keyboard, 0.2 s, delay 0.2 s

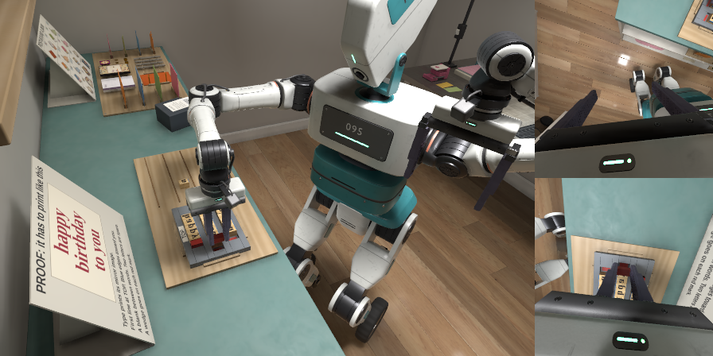R -93 701 614, 0 100 0, -92 0 -40, 29. L 366 444 538, 0 100 0, -77 0 64, 128. Base. Camera 779, 3 63 77, 100 -5 0

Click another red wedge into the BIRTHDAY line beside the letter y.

R> f1 x28
